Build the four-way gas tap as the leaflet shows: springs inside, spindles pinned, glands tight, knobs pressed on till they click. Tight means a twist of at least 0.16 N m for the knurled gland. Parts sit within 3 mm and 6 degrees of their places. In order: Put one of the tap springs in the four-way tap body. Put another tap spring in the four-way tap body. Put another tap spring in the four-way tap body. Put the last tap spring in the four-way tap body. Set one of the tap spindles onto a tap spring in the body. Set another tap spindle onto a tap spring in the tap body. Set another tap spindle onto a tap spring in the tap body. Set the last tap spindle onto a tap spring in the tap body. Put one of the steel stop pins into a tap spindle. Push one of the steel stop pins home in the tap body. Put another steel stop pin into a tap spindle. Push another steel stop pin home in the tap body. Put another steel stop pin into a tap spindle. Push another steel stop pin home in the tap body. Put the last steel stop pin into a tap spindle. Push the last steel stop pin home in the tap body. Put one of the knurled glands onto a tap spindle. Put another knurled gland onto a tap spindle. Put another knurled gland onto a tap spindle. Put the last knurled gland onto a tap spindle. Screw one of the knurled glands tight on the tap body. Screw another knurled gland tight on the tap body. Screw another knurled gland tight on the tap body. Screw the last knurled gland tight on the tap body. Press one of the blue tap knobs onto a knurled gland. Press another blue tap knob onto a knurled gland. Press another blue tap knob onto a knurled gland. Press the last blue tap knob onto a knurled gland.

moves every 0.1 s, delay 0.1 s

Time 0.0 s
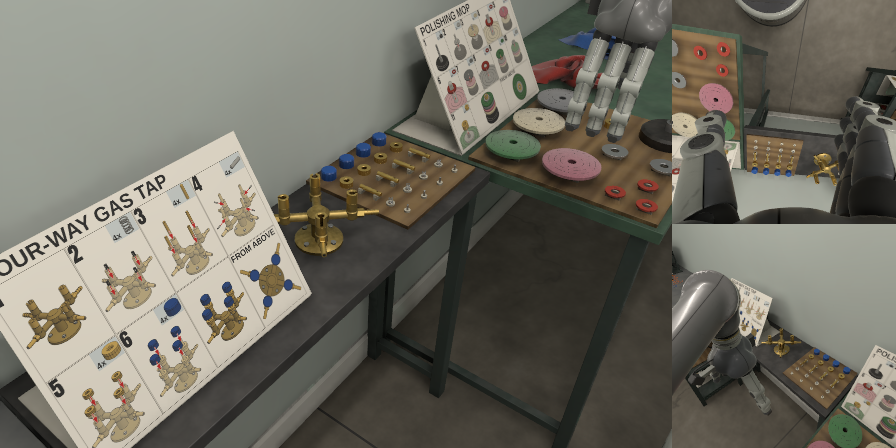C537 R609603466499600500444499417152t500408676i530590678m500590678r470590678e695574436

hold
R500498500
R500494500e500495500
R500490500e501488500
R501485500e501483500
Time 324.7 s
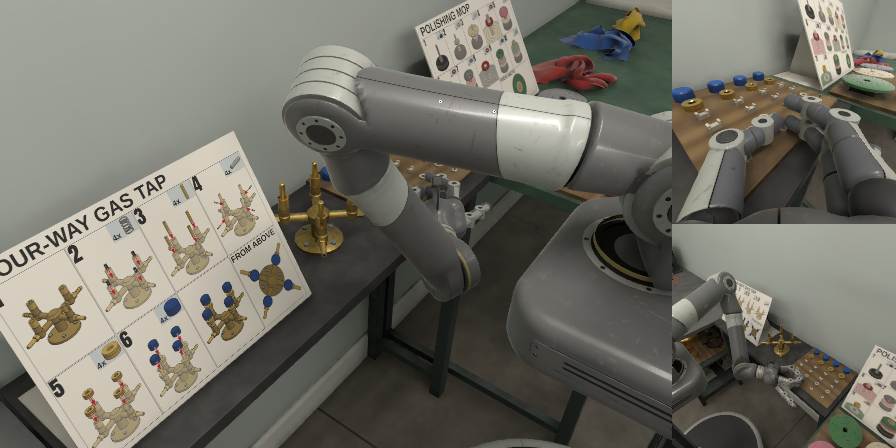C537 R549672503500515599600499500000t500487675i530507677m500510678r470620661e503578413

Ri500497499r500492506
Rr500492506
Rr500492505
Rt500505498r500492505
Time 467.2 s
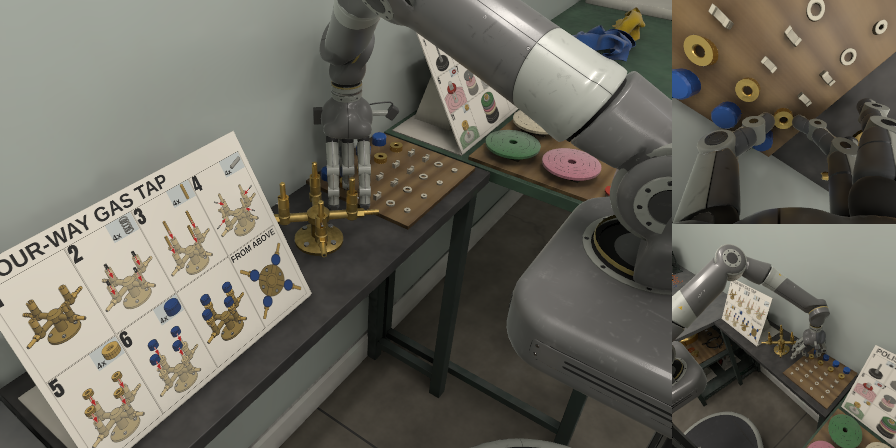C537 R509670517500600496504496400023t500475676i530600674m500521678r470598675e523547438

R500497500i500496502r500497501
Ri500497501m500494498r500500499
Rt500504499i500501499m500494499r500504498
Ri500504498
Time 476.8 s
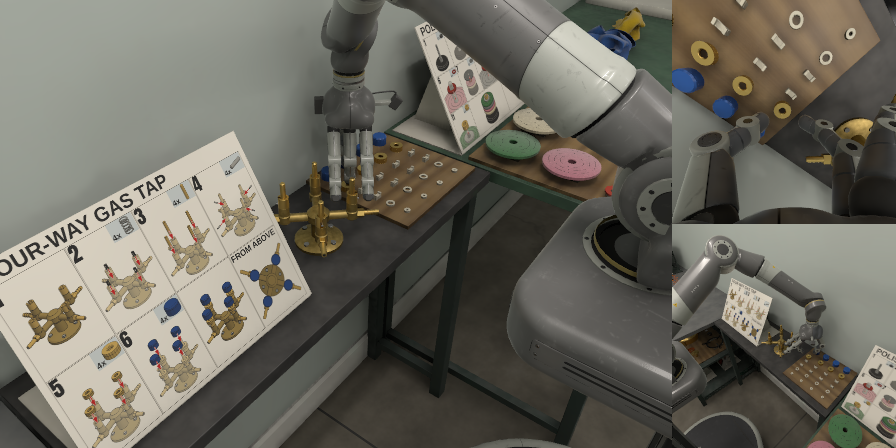C537 R509662513499600497504497400039t500467676i530621660m500530678r470623658e524540433

Ri500505496
Ri500503497
Rt500498501m500502501
Rt500486505m500513504
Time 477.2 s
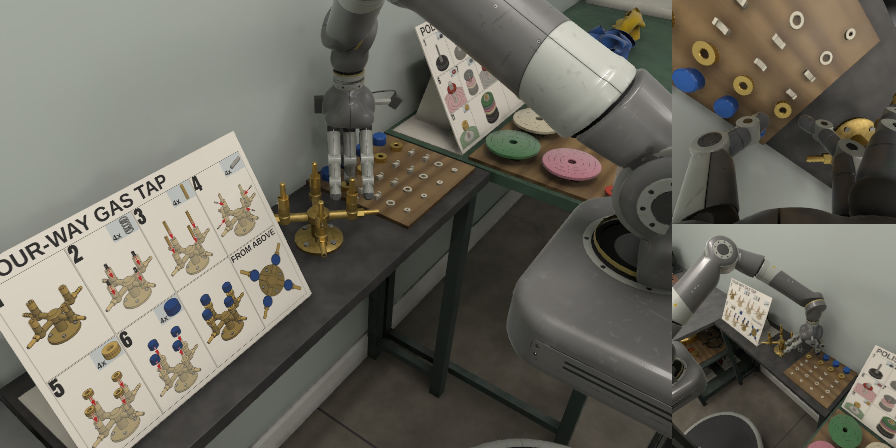C537 R509662513499600497504497400039t500467676i530624658m500530678r470623659e524540433

Rt500465506i500503497m500535505
Rt500451502m500545501
Rt500454497m500545496
Rt500470495m500531494
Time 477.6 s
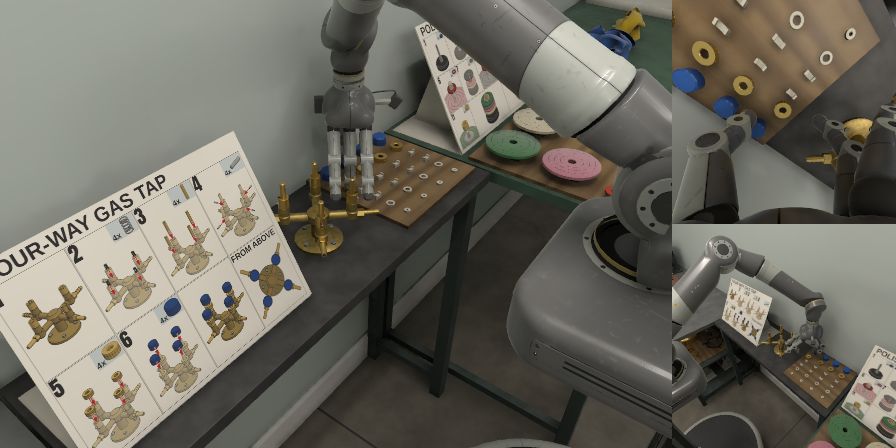C537 R509662513499600497504497400111t500432682i530622659m500567683r470623659e524540433

Rt500483495m500517496
Rt500489496
Rt500493498i500503497
Rt500504499i500502498m500493500r500502498
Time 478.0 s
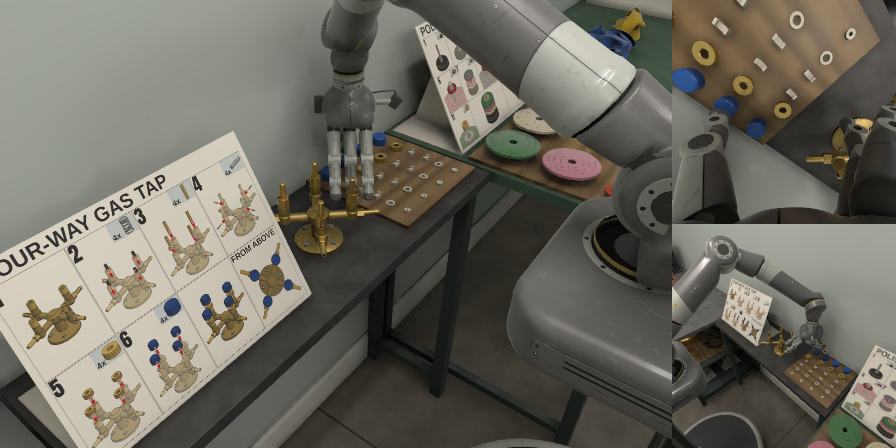C537 R509662513499600497504497400152t500409677i530623659m500590678r470623659e524540433

Rt500512500m500487500
Rm500488500
Rt500509499m500489500
Rt500507499m500489500
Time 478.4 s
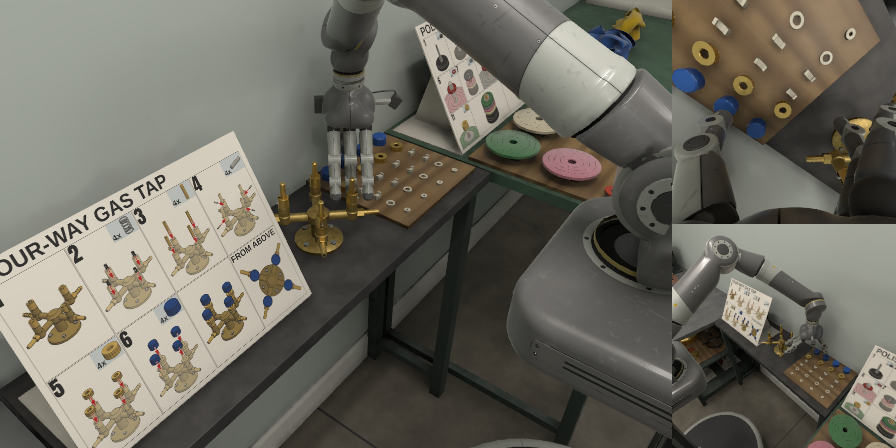C537 R509662513499600497504497400136t500419677i530622660m500578678r470622659e524540433

Rt500507499m500489500
Rt500507500m500489500
Rt500507500m500489500
Rt500508500m500488500
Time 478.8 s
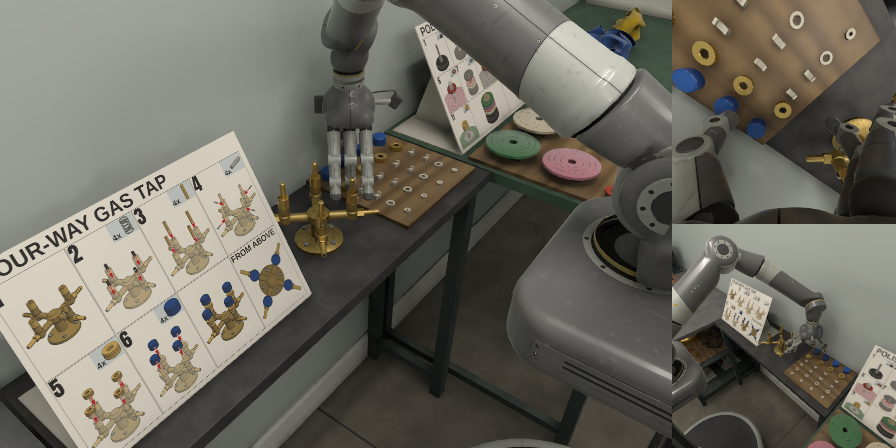C537 R509662513499600497504497400115t500426676i530622660m500565678r470622659e524540433

Rt500508500m500488500
Rt500509500m500488500
Rt500509500m500488496
Rt500509500m500488491
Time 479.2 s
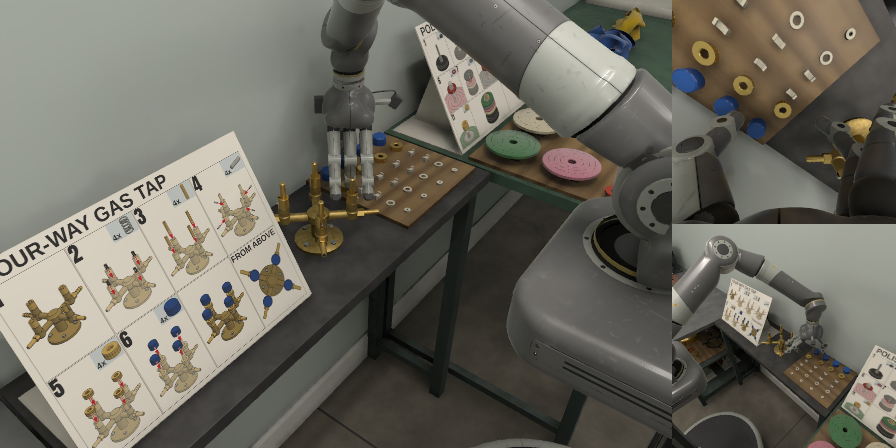C537 R509662513499600497504497400092t500435676i530622660m500551678r470622659e524540433

Rt500509500m500488485
Rt500510500m500488486
Rt500510499m500489490
Rt500509498m500495496
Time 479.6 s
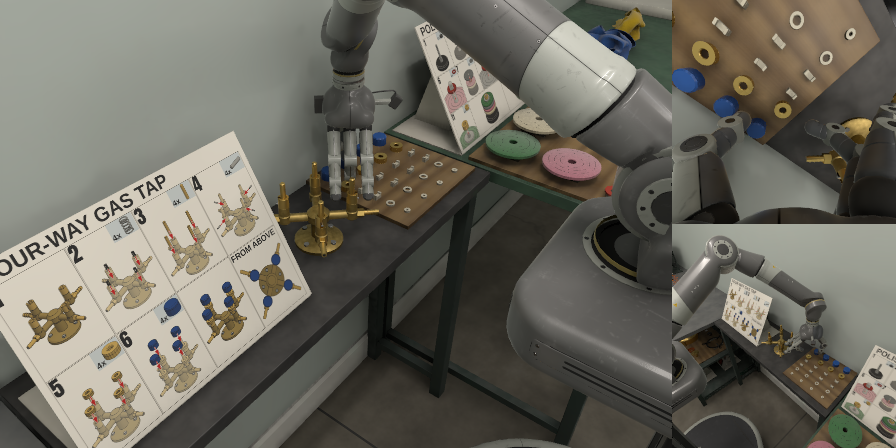C537 R509662513499600497504497400066t500445676i530622660m500534663r470622659e524540433

Rt500511490
Rt500512486m500497500
Rt500512484
Rt500511489
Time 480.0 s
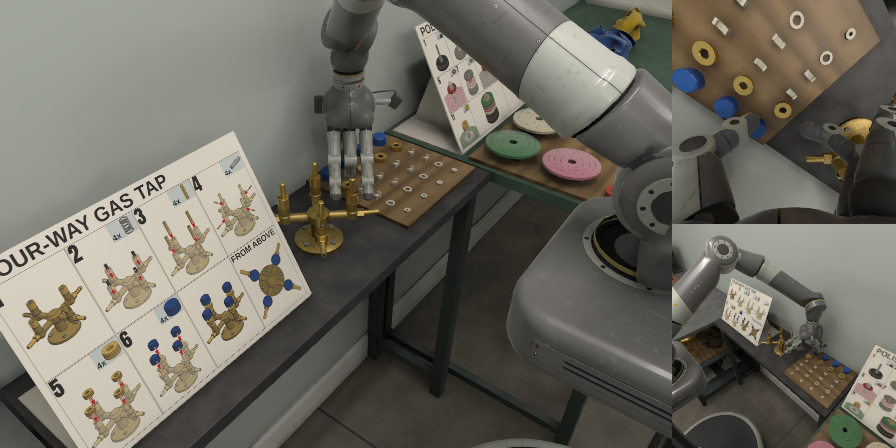C537 R509662513499600497504497400047t500459666i530622660m500530660r470622659e524540433

Rt500509494
Rt500502502m500498499
Rt500495506i500500499m500496499r500499500
Rt500497501i500503497m500500499r500503497
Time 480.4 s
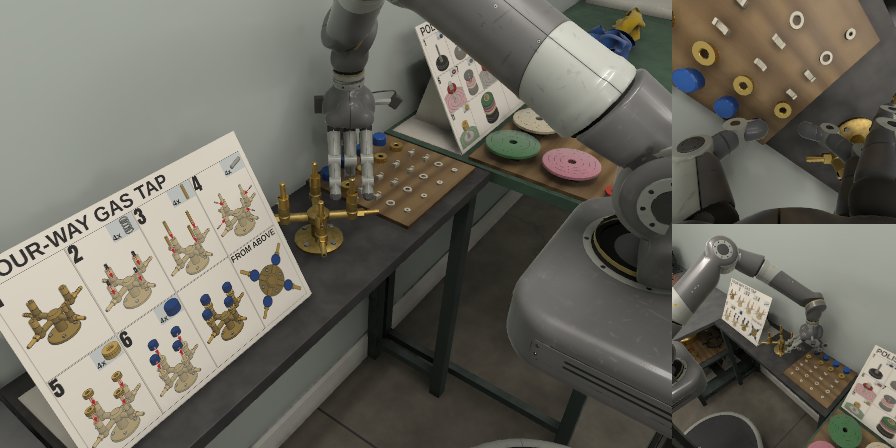C537 R509662513499600497504497400036t500468659i530622660m500527660r470622659e524540433

Rt500501498m500501500
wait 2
Rt500502499m500499500
Rt500503499i500502498m500497499r500501499
Ri500504496m500499500r500503497
Rt500502500i500505496m500501501r500505496
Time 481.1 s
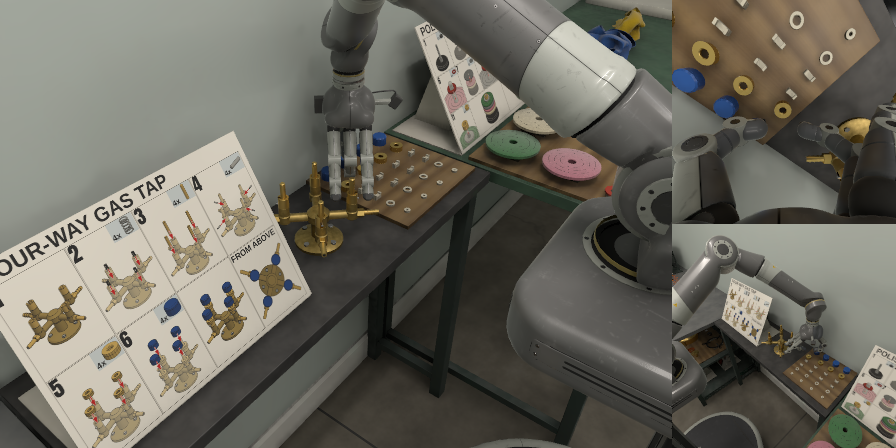C537 R509662513499600497504497400033t500469658i530620661m500525659r470620661e524540433

Ri500505496m500502501r500505496
R500501500i500505496
R500503500t500501500
R500506500
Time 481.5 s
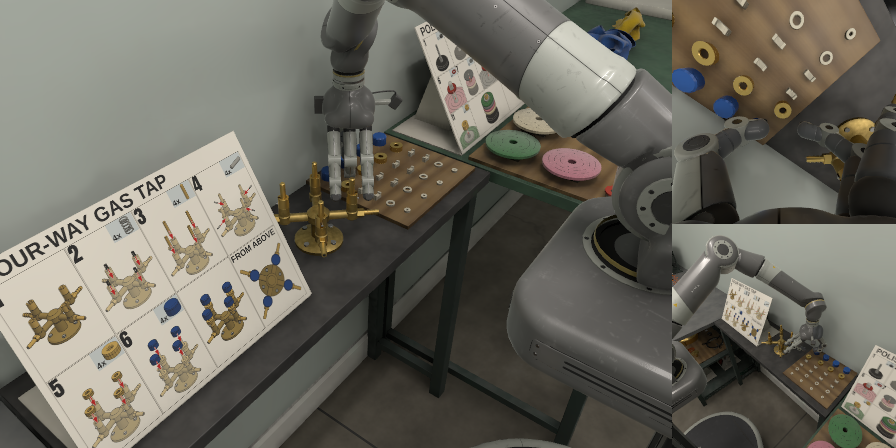C537 R509663513499600497504497400034t500470658i530624657m500527660r470624658e524541433

R500509499
R500511499
R501511500
R501511500
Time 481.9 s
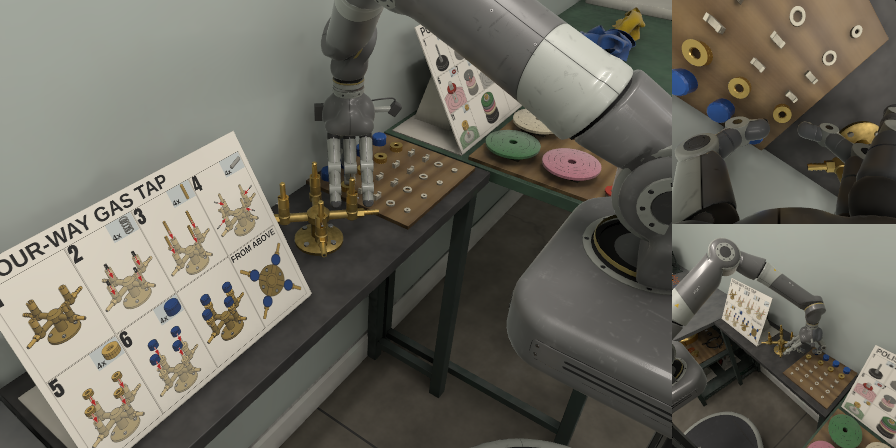C537 R509667513500600497504497400034t500470658i530625657m500527660r470623658e523543434

R500509500
R500507499
R500505499
R500504500
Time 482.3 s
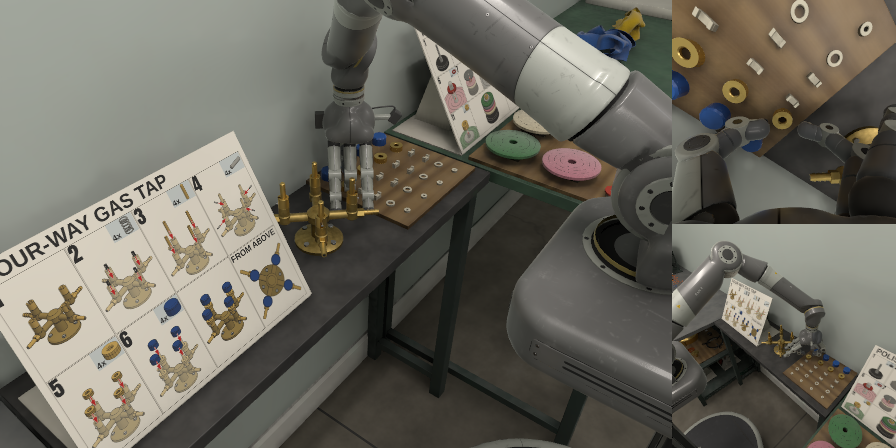C537 R510671513499600497504497400034t500470658i530625657m500527660r470623658e522545435

hold
hold
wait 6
R500501500
R500503500
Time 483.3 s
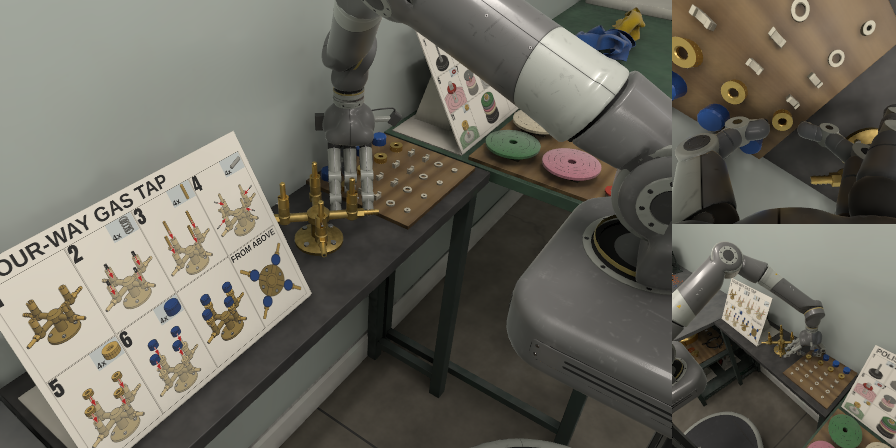C537 R509671513499600497504497400034t500470658i530625657m500527660r470623658e522546435

R500505500
R500505500
R500505500
R500506500
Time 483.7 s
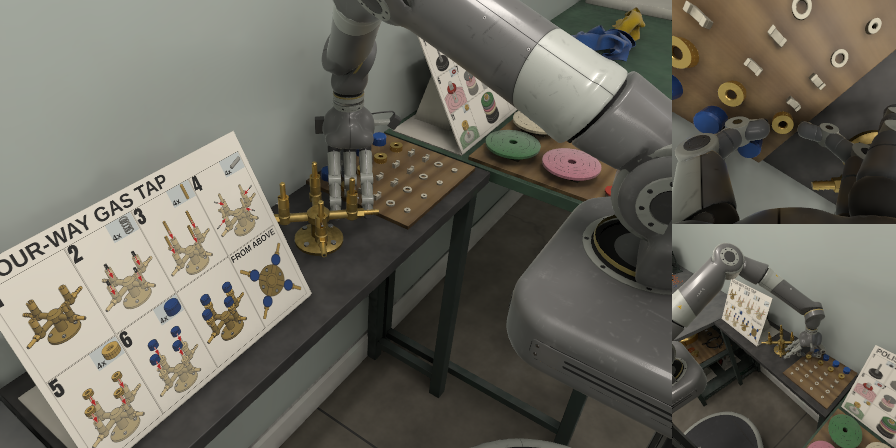C537 R509674513499600497504497400034t500470658i530625657m500527660r470623658e522547435

R500506500
hold
R500501500
R500501500
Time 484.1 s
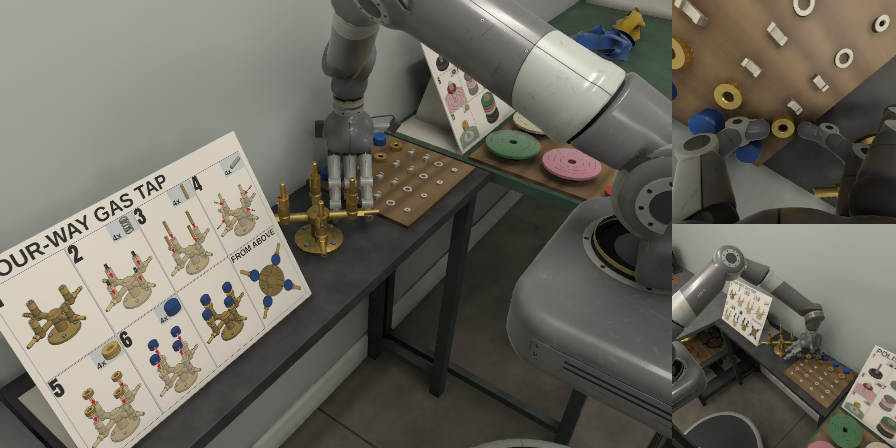C537 R509675513499600497504497400034t500470658i530625657m500527660r470623658e522548436

hold
R500501500
hold
R500502500
hold
R500500500
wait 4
Rt500500501
R500500499
Rt500499501
hold
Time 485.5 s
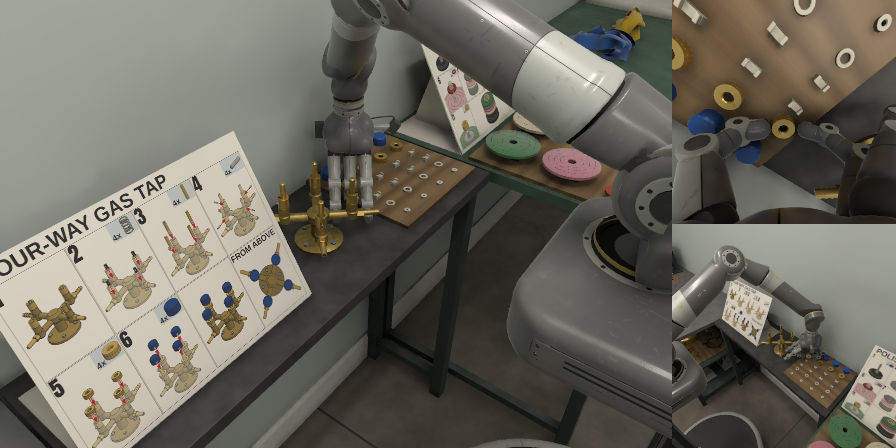C537 R509675513499600497504497400034t500470658i530625657m500527660r470623658e521548436

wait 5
R500501500
hold
hold
Rt500504500m500497500
Rt500505500m500495500
hold
Rt500504500m500495500
Rt500498500m500499500
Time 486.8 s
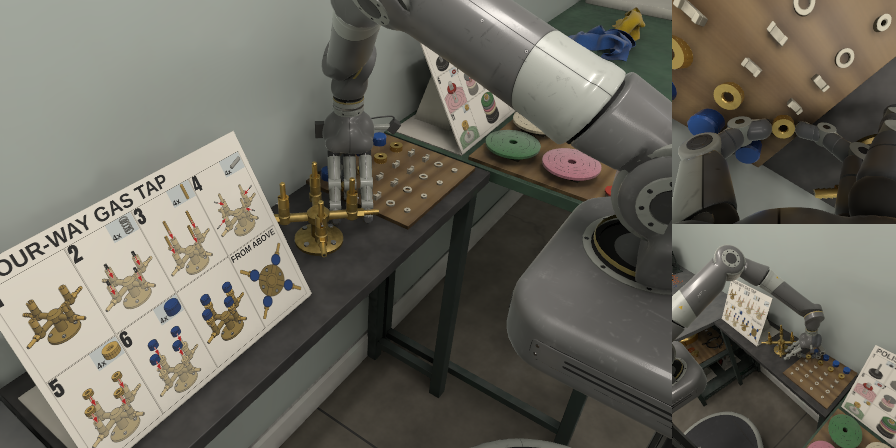C537 R509676513499600497504497400026t500474658i530625657m500523661r470623658e521548436

Rt500500499i500498502m500497498r500501499
Rt500502498i500494505m500494497r500497502
R500501500t500504498i500493506m500493496r500493506
Ri500493506m500494498r500491507
Rt500505499i500492506m500493498r500493505
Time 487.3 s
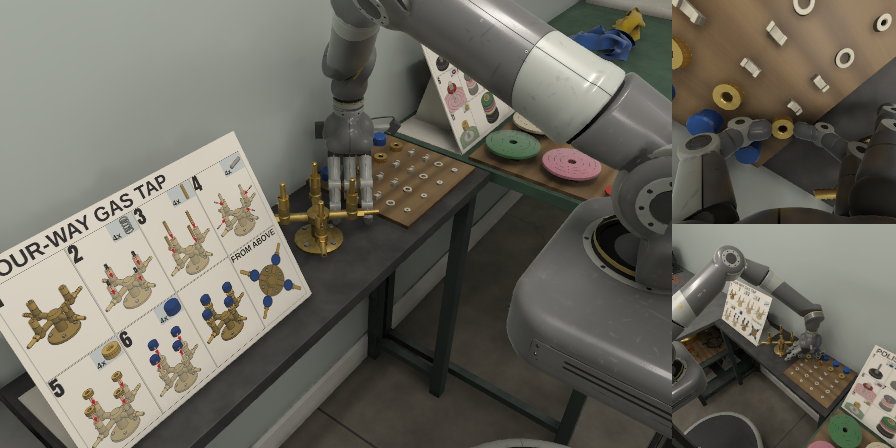C537 R509676513499600497504497400024t500473657i530619662m500521659r470616665e521548436

R500501500i500492506r500494504
Ri500492506r500492505
Ri500492505
Ri500492505r500492505
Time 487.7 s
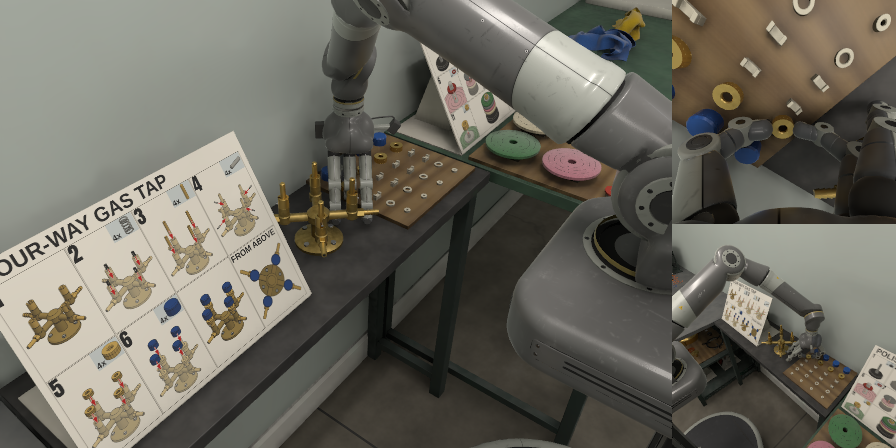C537 R509676513499600496504496400024t500474657i530610669m500521660r470613666e522548436

hold
R500501501i500494503r500492505
hold
Ri500495502r500492505
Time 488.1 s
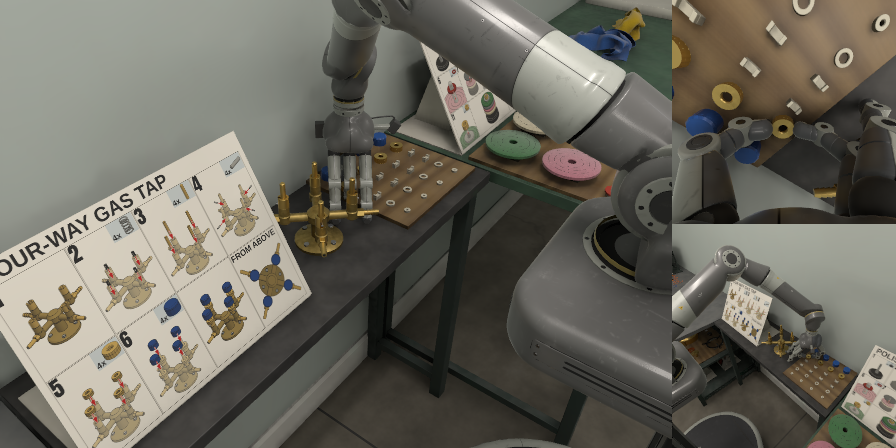C537 R509676513499600496505496400024t500474657i530602673m500521660r470609669e522548437

Ri500495502r500492505
R500500500i500495502m500492497r500492504
Ri500495502
hold
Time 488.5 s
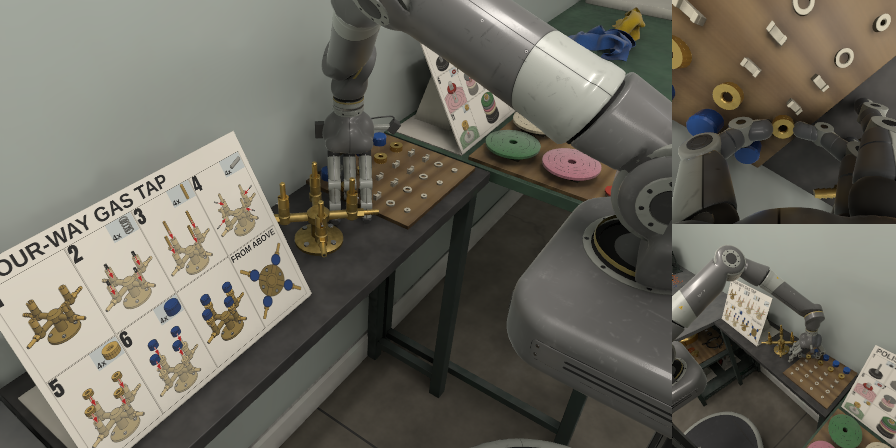C537 R509676513499600496504496400024t500474657i530598674m500521660r470600674e522548436

R500499500i500496502r500495502
R500498500501501500500
R500497500
R500497500
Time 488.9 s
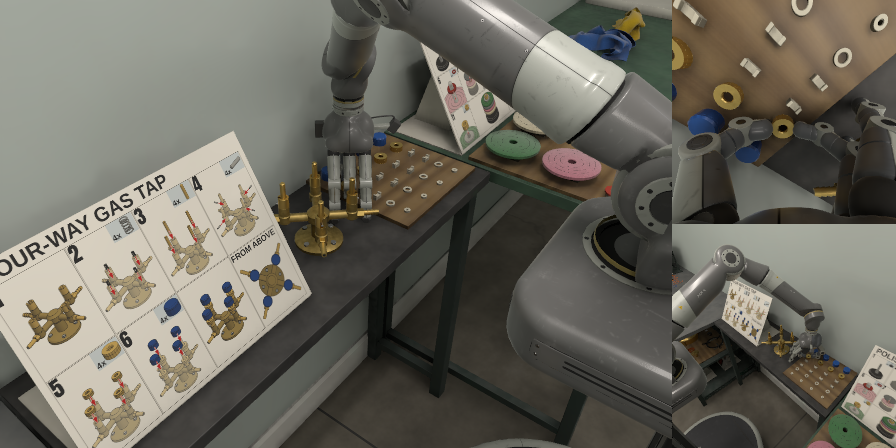C537 R509675513499600497503497400024t500474658i530595676m500521660r470596676e521548436

R500498500
hold
hold
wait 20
R500494500
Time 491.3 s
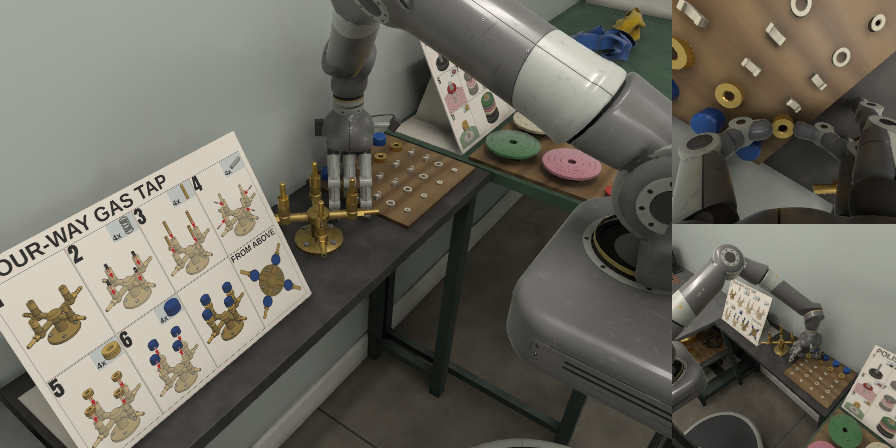C537 R509674513499600497503497400024t500474658i530595676m500521660r470595676e521547435

R500487501
R500479501
R500474500
R500472500
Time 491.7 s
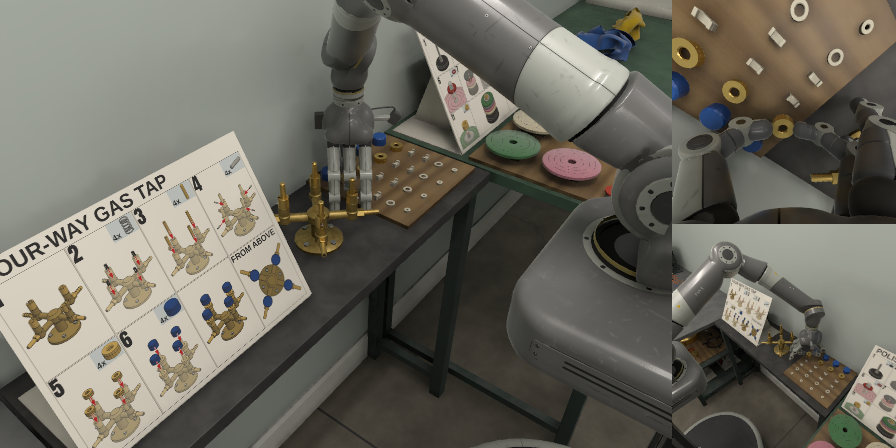C537 R509667513499600497504497400024t500474658i530595676m500521660r470595676e523542433

R500472500
R500473500
R500473500
R500473498500499500500
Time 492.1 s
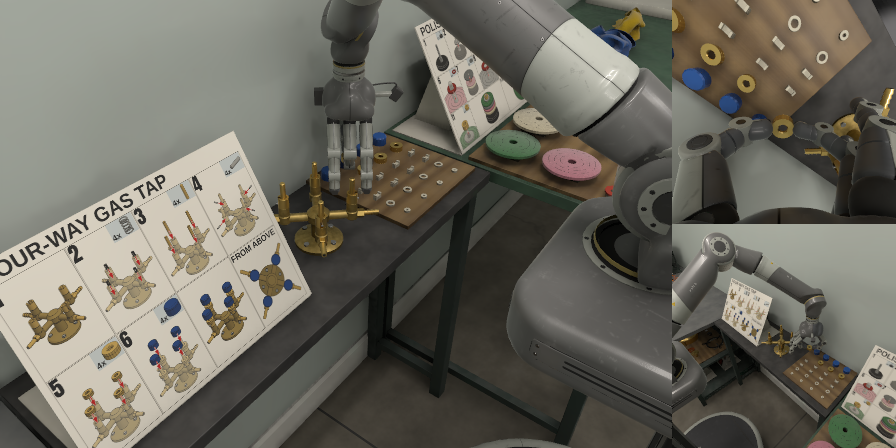C537 R509655513499600497503497400024t500474658i530595676m500521660r470595676e526536430

R501474496500498500500
R502474492500497500500
R501476489501496500500
R501478486501496500500
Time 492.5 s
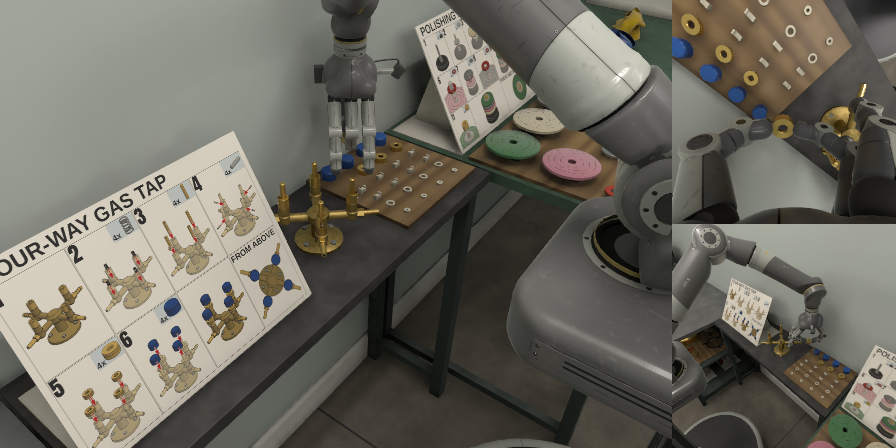C537 R510643510499600498507498400024t500474658i530595676m500521660r470595676e529528424

R501480483501496500500
R501486481500495499500
R501491478500495499500
R500496475500496500500
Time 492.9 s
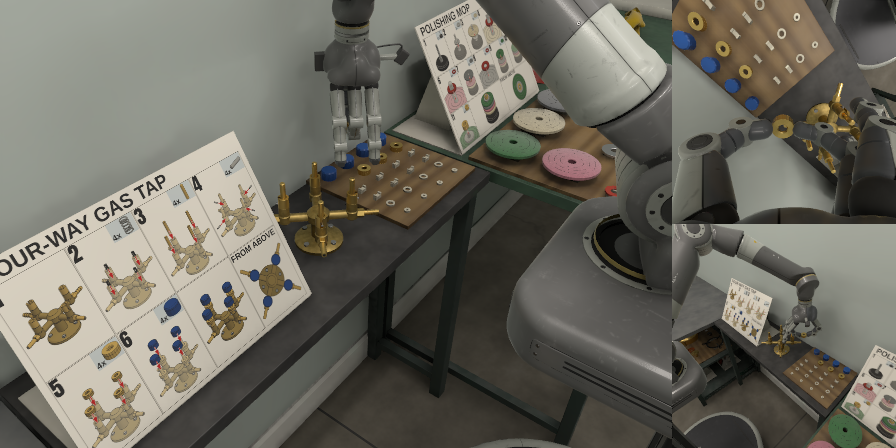C537 R510636502499600499514500401024t500474658i530595676m500521660r470595676e532521416

R500498472500496500500
R501498472500496499500
R501498473499496499500
R500499473499496500500
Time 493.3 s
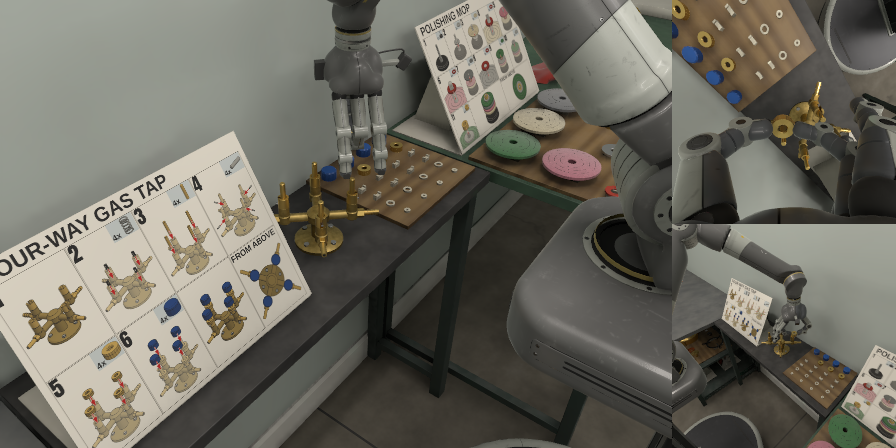C537 R510635490499600500520500402024t500474658i530595676m500521660r470595676e535516407

R500499474500496500500
R501499477500497500500
R501499480499497499500
R501499485
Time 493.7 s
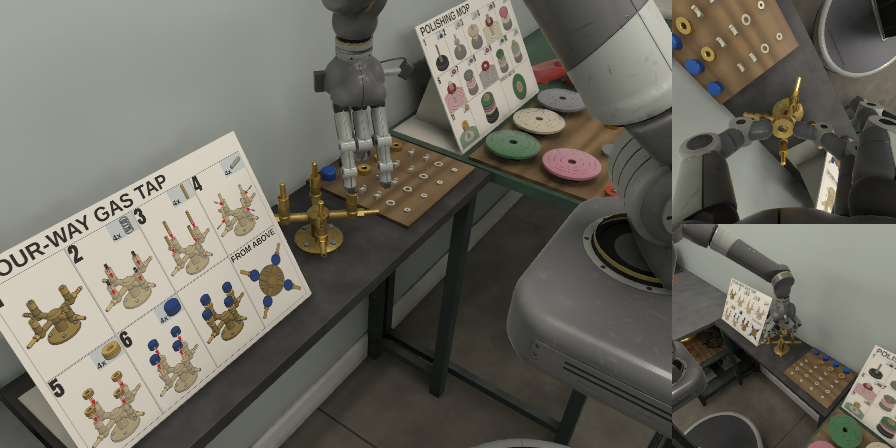C537 R511634479499600500526500403024t500474658i530595676m500521660r470595676e539511400

R501499489499499500500
R500499494
hold
hold
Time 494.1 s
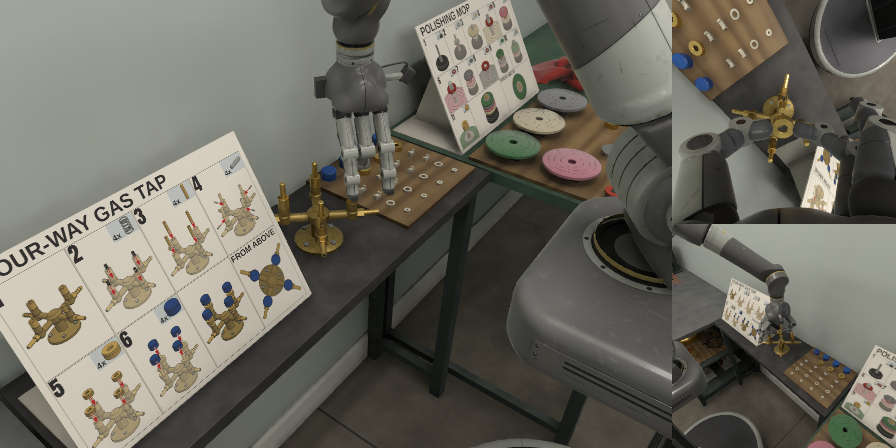C537 R511634475499600499528499404024t500474658i530595676m500521660r470595676e540510399

hold
hold
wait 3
R500503500501500500500
R500507500
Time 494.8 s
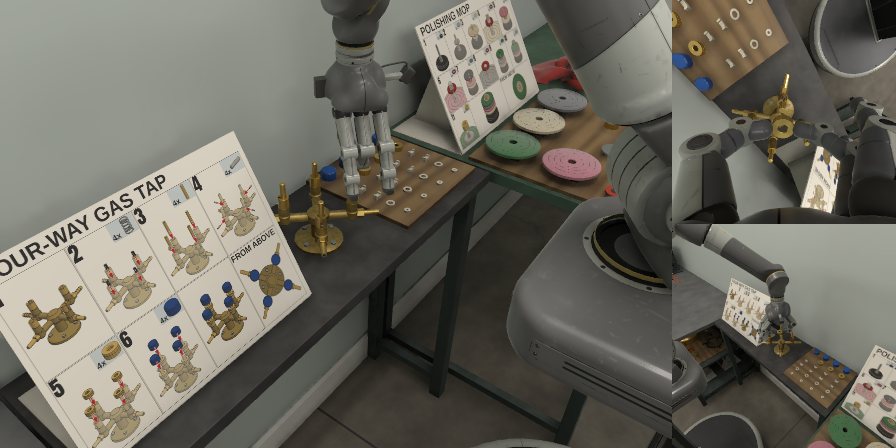C537 R511634475499600499527499404024t500474658i530595676m500521660r470595676e540510399

R500510500
R501513501
R501514500
R500514500
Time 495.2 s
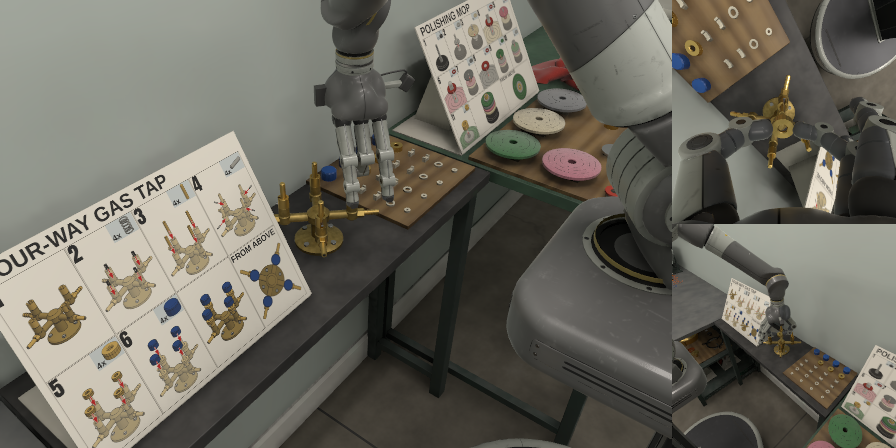C537 R511639475500600499527500404024t500474658i530595676m500521660r470595676e537513400

R500512500
R500510500
R500508500
R500505500
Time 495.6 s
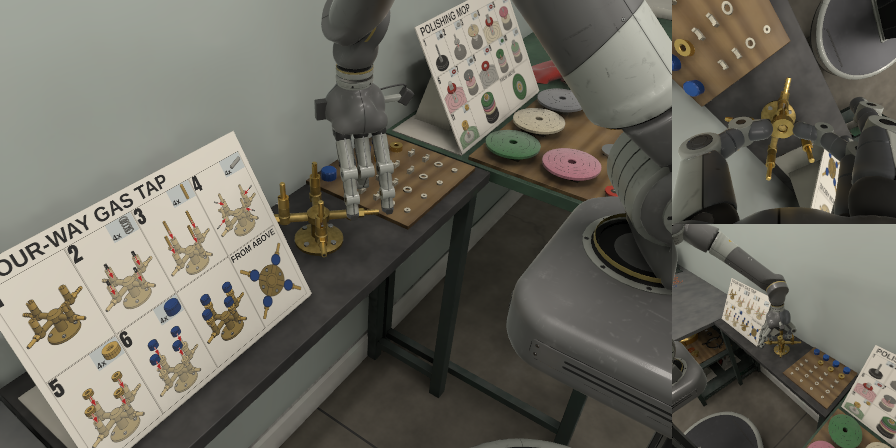C537 R511645475500600500527500404024t500474658i530595676m500521660r470595676e535515401

R500502500
hold
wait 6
R500501500
R500502501
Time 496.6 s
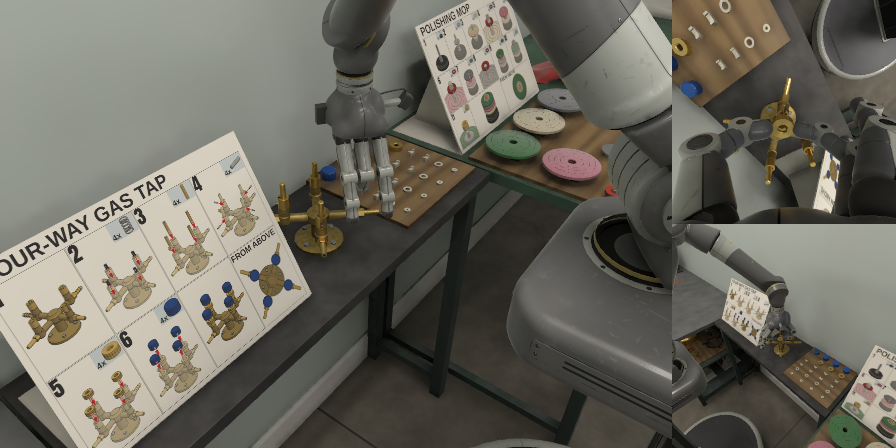C537 R511646475499600500527500404024t500474658i530595676m500521660r470595676e534515402

R500503501
R500504500
R500504500
R500503500
